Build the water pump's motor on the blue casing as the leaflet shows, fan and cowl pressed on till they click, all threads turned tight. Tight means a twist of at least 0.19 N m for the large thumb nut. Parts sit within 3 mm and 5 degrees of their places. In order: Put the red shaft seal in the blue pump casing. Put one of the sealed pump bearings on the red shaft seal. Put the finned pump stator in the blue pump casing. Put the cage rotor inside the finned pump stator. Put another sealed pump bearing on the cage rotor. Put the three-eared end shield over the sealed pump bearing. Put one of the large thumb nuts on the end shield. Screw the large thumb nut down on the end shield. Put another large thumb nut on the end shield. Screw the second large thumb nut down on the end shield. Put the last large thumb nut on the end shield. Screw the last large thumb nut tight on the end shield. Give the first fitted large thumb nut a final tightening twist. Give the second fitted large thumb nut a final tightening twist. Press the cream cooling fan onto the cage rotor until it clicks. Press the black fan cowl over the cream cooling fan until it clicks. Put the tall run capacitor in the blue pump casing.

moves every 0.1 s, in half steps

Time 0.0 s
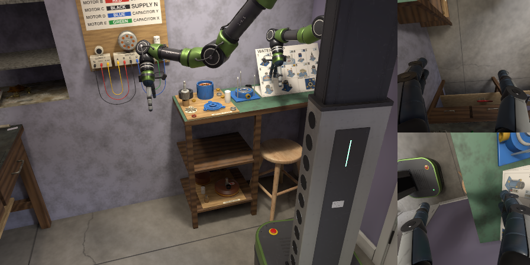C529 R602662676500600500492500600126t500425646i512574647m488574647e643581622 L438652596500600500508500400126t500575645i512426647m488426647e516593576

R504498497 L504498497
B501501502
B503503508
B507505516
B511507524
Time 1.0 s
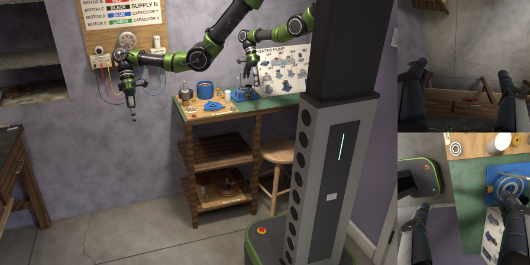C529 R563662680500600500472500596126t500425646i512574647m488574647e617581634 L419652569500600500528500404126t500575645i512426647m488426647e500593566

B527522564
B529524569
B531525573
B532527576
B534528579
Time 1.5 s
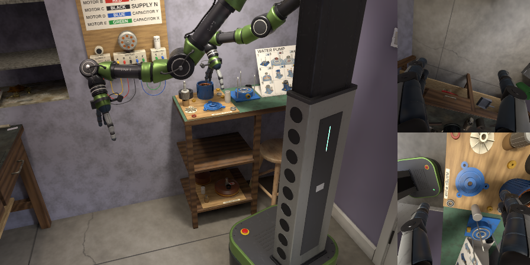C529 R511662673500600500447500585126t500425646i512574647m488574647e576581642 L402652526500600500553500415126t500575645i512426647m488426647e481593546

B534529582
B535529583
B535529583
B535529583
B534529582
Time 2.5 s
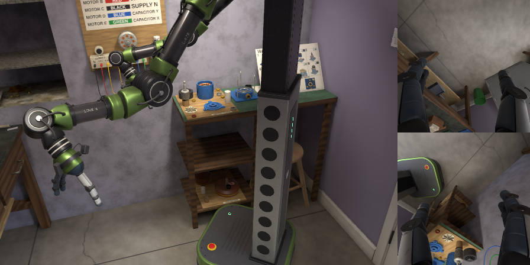C529 R415662610500600500409500541126t500425646i512574647m488574647e486581621 L407652428500600500591500459126t500575645i512426647m488426647e462593489

B526520560
B523518554
B520516547
B517514541
B514511534
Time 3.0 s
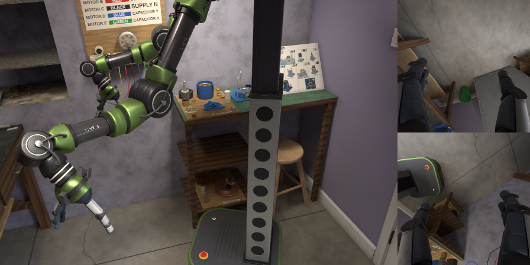C529 R395662580500600500403500523126t500425646i512574647m488574647e461582603 L421652400500600500597500477126t500575645i512426647m488426647e463594468

B511508526
B508506517
B505503509
hold
hold
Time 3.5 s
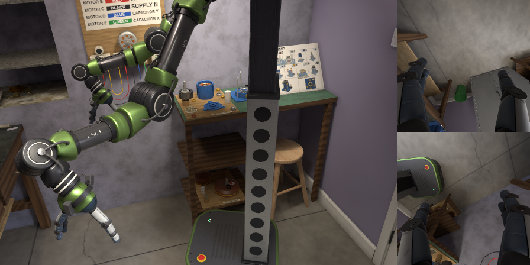C529 R391662573500600500402500519126t500425646i512574647m488574647e454582597 L425652394500600500598500481126t500575645i512426647m488426647e464594463

hold
hold
hold
hold
hold
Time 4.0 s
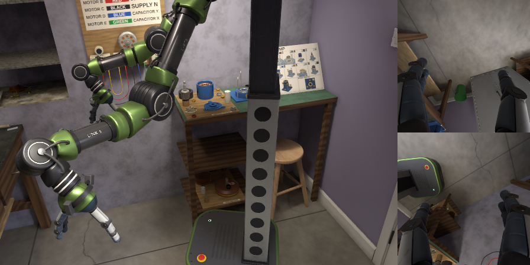C529 R391662573500600500402500519126t500425646i512574647m488574647e454581597 L425652393500600500598500481126t500575645i512426647m488426647e464593463

hold
hold
hold
hold
hold
hold
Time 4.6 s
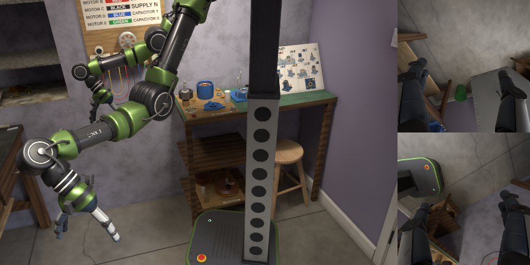C529 R391662573500600500402500519126t500425646i512574647m488574647e454581597 L425652394500600500598500481126t500575645i512426647m488426647e464593463

R492512522498496511500t500507500i500493500m500493500
R480526546494490521500t500512500i500488500m500488500
R469540579492482536500i500489500m500489500
R468544603492476544500t500511499i500490499m500490499
R487544620495468541500t500511500i500489500m500489500
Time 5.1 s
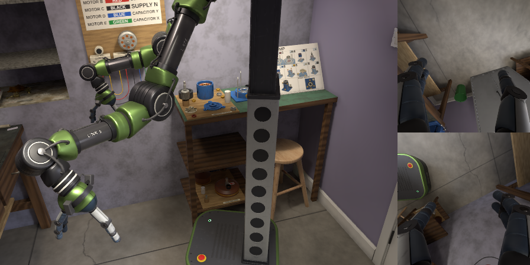C529 R385669585482598495402482509103t500439646i512559647m488559647e460589603 L425652394500600500598500481126t500575645i512426647m488426647e464593463

R511538630500464535500t500511500i500489500m500489500
R538530631505462526500t500512500i500488500m500488500
R556524630508462521500t500511500i500489500m500489500
R569518626509462515500t500511500i500489500m500489500
R580512620510462512500t500512500i500488500m500488500
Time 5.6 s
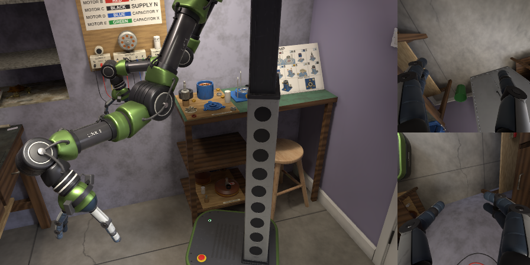C529 R393674611467594490408466483070t500456646i512543647m488543647e479603614 L425652394500600500598500481126t500575645i512426647m488426647e464593463

R589506614512462508500t500512500i500488500m500488500
R598502606513464506500t500512500i500488500m500488500
R605496599514466501500t500512500i500488500m500488500
R612490592516468499500t500504499i500497499m500497499
R617484585516470497500t500514496i500489497m500489497
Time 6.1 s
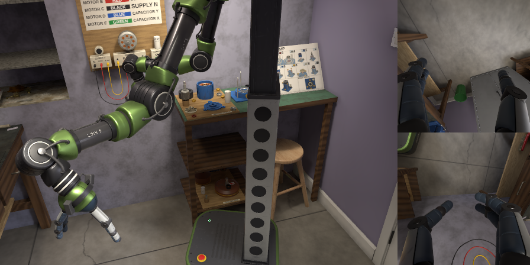C529 R413674632467594490416466457041t500471645i512529646m488529646e500611618 L425652394500600500598500481126t500575645i512426647m488426647e464593462

R620480578515470495500t500503499i500498499m500498499
R622476572515472491500t500514496i500489498m500489498
R625474565514474489500t500498502i500500502m500500502
R626470557514476487500t500506499i500496500m500496500
R627466551514476485500t500494503i500503502m500503502
